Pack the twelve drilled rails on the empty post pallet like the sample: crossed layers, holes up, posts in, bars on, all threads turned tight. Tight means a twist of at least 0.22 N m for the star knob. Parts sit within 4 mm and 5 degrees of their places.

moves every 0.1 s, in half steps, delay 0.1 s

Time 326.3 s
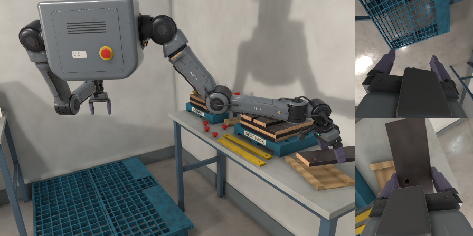C519 R645631497541591506515500401088e535579517 L377633654500600500600500494094e365590565

R497456547500494500500
R492474573500490500500
R492488592501488498500
R490498604500488500500
R490500611500488500500
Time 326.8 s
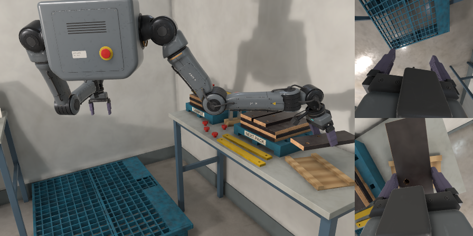C519 R643625518541591510524500403088e532582526 L377633654500600500600500494094e365590565

R490500611500488500500
R488500610501486498500
R489500608503486499500
R491500609502486501500
R491500609500488500500
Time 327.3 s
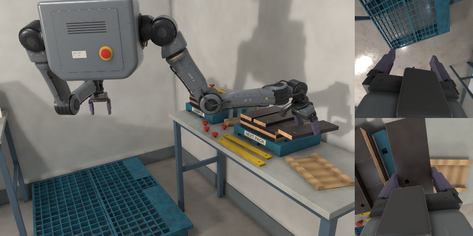C519 R639626549539591515536500407088e528584534 L377633654500600500600500494094e365590565

R489500608500488500500
R488500597500488500500
R491498583500490500500
R495498558502492501500
R497498535
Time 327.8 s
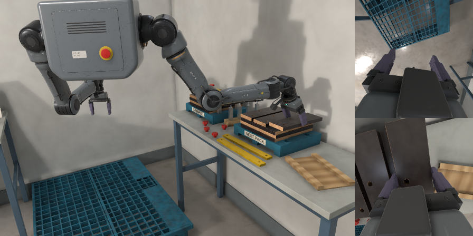C519 R637626573537591519544500410088e529582540 L377633654500600500600500494094e365590565

R499500515501498498500
hold
hold
hold
hold
hold
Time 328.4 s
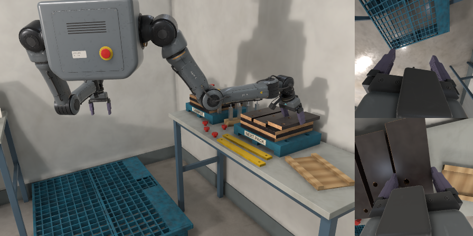C519 R637626575538591519545500411088e529582541 L377633654500600500600500494094e365590565

R500502500
R500508500
R500516500
R502518501
R502516501
R502512501500500500510
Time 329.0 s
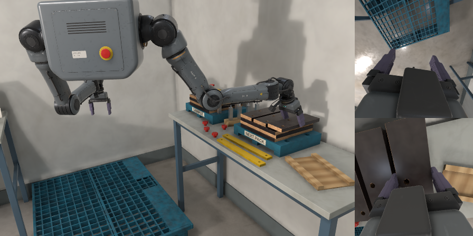C519 R637630575538591519545500411088e529582540 L377633654500600500600500494094e365590565

hold
hold
hold
hold
hold
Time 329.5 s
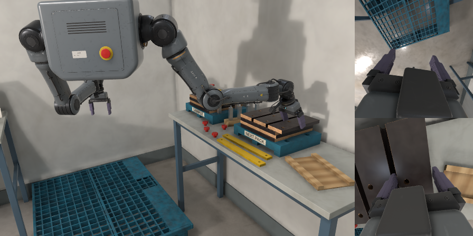C519 R637631575538591519545500411094e529582540 L377633654500600500600500494094e365590565

hold
R500500500503500503500
R502496501507500504500
R508492501515500507500
R510490501520500509500
R509488503520500509500
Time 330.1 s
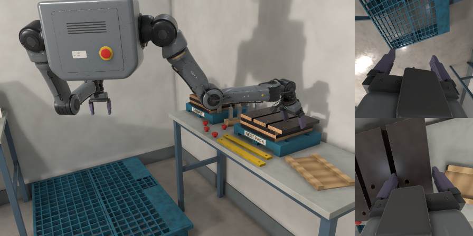C519 R638630575534590526545509411094e531580544 L377633654500600500600500494094e365590565

R505492504518500510500
R502494507512500508500
R498496512506500502500
R491500520502500501500
R485502527
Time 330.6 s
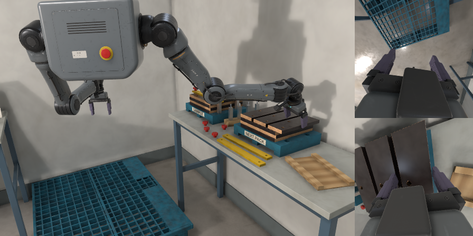C519 R639628577529588537544522413094e533577548 L377633654500600500600500494094e365590565

R487500525
R489500521
R492500518
R494500511
R498500506
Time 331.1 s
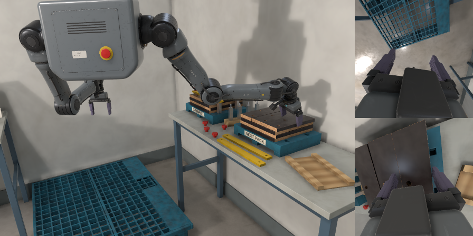C519 R636628583529588537544522413094e531579550 L377633654500600500600500494094e365590565

hold
hold
hold
R501494498
R501486496
R499474496500502500500
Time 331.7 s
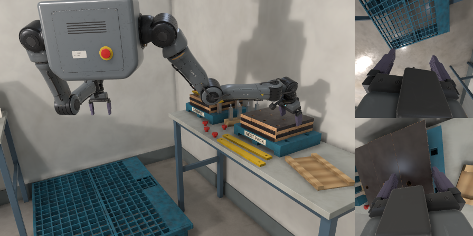C519 R635627583528588537544522413094e531578550 L377633654500600500600500494094e365590565

R495466496498506499500
R484468503494512498500
R471474511491518495460
R457486521488524492460
R446494528487530489460
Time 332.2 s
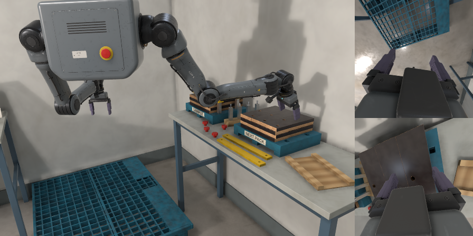C519 R631619584535589529534516408094e523584548 L377633654500600500600500494094e365590565

R443500531487532487460
R446502535488530485460
R448502535489530482467
R450502536492528478500
R454506531494526479500
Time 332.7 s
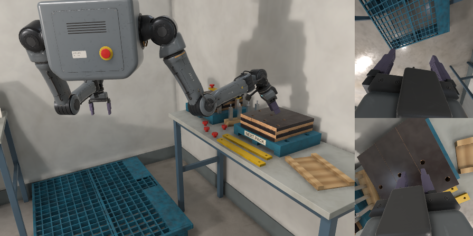C519 R616619593553584506507503400025e523587527 L377633654500600500600500494094e365590565

R459506526496522482500
R470504520498516487500
R482502511498510493500
hold
R499500502
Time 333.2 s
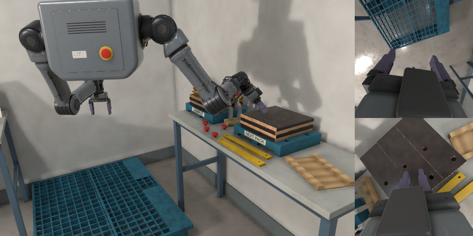C519 R607620598564576494491500400026e534580523 L377633654500600500600500494094e365590565

hold
hold
hold
B500500509
B500500524
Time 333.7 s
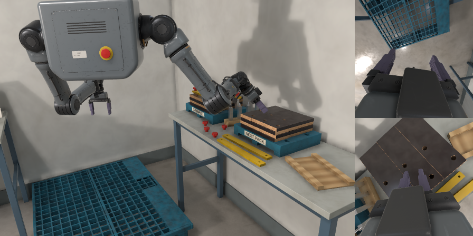C519 R607620600564577495492500400026e534580524 L376633654500600500600500495094e365590565

B500499541
B500499554
B500499562
B500500565
B500500563
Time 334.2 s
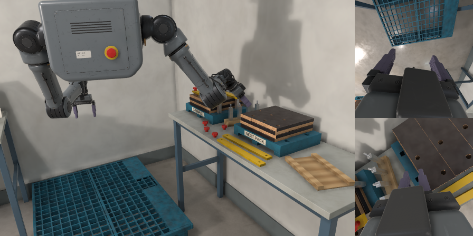C519 R587620636564577508512500401026e531580547 L350633641500600500599500516094e358590552

B500499557
B499499546
B500500531
B500500514
hold
